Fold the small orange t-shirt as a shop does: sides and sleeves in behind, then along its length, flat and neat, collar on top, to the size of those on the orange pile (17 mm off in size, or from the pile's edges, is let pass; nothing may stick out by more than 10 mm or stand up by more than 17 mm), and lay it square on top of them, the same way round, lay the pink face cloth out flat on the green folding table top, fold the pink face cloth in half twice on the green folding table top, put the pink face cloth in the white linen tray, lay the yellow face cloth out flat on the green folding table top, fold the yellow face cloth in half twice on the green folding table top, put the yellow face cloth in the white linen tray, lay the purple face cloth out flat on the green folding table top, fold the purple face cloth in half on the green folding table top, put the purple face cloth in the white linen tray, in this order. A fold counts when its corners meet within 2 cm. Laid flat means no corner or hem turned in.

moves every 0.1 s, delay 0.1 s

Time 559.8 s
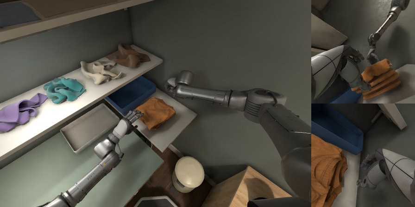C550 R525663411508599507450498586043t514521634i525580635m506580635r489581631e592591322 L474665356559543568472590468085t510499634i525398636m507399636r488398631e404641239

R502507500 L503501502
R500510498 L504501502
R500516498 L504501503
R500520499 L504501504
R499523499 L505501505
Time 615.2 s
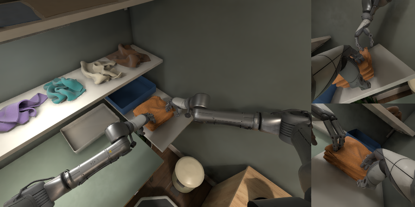C550 R524670374484599504429486569043t514521634i525581635m507580636r489581631e616596303 L489673350531592523441537428075t511494634i525403636m507403635r488403631e398636257

R505504499 L499505499m500501500
R502502499
Ri499499500m499500499 L499503499
Li500502500m500503501
hold
hold
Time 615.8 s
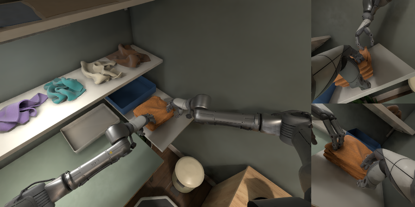C550 R526671374483599504429485569044t514521634i525581635m506581634r489581631e616596303 L489674350531592524442538429075t511494634i525403636m507402635r488403631e399636256

Rm500499501 Lm499504500
Ri500498500
hold
Li500502499r501501500
Lm500504500
hold
Lm499505500
Li500502501
Lr499500500
hold
L499501499m500505501
L499496499
L499490499
Ri500499499 L499484499i499501500
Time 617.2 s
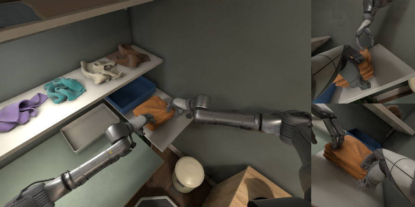C550 R526671374483599504429485569043t514521634i525580636m507580635r489581631e616596302 L489673350531592523442538428073t511494634i525405635m506405636r489403631e399636256

L499481500i500499500
L497485503m500498500
Rm500500501 L493491507m500497499
L487495513m500497499
Ri500500501 L482497518
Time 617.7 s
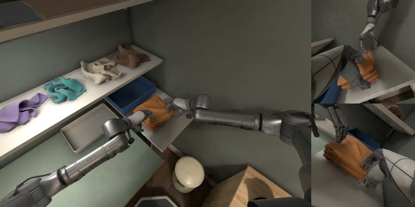C550 R526671374484599504429485569043t514521634i525580635m507580635r489581631e616596302 L486666352531592523441537428073t511494634i525404635m506405635r488403631e396634259

L484498518m500499500
L487500513
Rm499500500 L493506506
L497514501
L500517498
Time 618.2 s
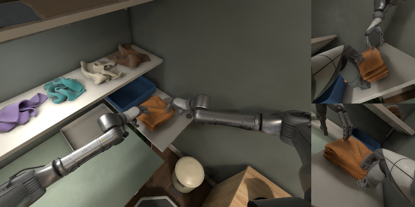C550 R526671374484599504430485569043t514521634i525580636m506580635r489581631e617596302 L480668359531592523441537428074t511494634i525404635m506404635r488403631e391629265

L500517498
L499513498
L499509498
hold
hold
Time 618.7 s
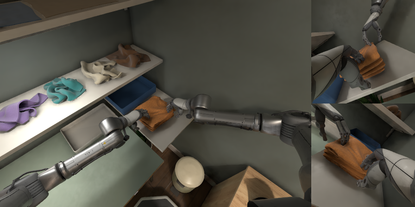C550 R526671374484599504430485569043t514521634i525580636m506580635r489581631e616596302 L479675359531592523441538428075t511494634i525403635m506402635r488403631e393631263

Ri500500499 L500503499
hold
Lm500502501
hold
Rm500499500 Li499502500m500503501
Lr501501500
Ri500499501
Lm500503500
Lr500501500
Lm500504501
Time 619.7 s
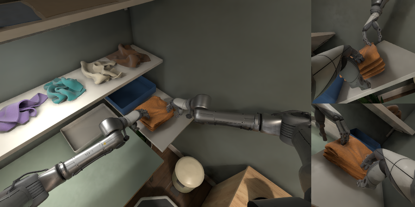C550 R526671375484599504430485569043t514521634i525580636m506580635r489581631e616596302 L480675359531592524442539428075t511494634i524403635m506403635r489403631e393631262

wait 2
R500495499 L499496499i501502500m500504500
R500487499 L499490499r499501500
R500480499 L500483499
R500477498i500501500 L500479498i500499500m500500499r500499500
R501479498500502499500m500501500 L498480494501499500500m500498500r500499500
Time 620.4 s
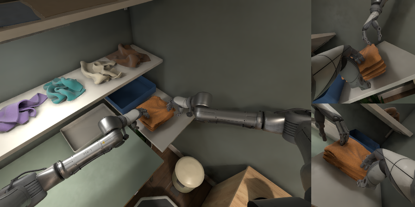C550 R526667374484599504430486570042t514521634i525580636m506580635r489581631e618593302 L479671359531592523442537428072t511494634i525405635m506406636r488404631e392630263

R502483499501504499500 L495484490502498500500m500497500
R503486500501507499500 L491486484505496500500
R505488500501509498500e501504496 L487488478507495499500
R506488500502512497500e500507495 L485490474508495499500
R507489501502513497500 L484491473508495499500
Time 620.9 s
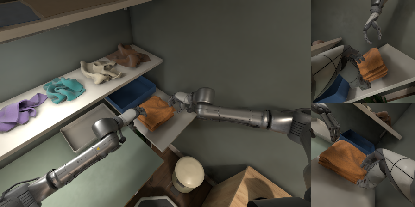C550 R528658374486599506437486576043t514521634i525581636m506581635r489581631e620592301 L475662353530590531446542428074t511494634i525404635m506404635r488403631e390632252

R506489503502513498500 L484492474508495498500
R506490504501513499500 L485493476508495497500
R505490504500513500500 L486495479508496496500
R504490504499513501500 L488496481509498496500
R504491504498512502500 L489497483508498495500
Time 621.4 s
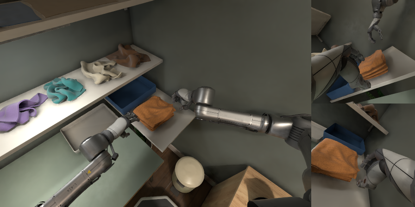C550 R532653377491599511455486588043t514521634i525581636m506581635r489581631e620597298 L468658342530584545454554430074t511494634i525404635m506404635r488403631e392636228

R503492503498511502500 L490498486507498495500
R503493502499509501500 L492498489506499496500
R502495502499506501500 L495499492504500497500
R501497501500503500500 L498500496502500499500
R500499500500501500500 L499500498
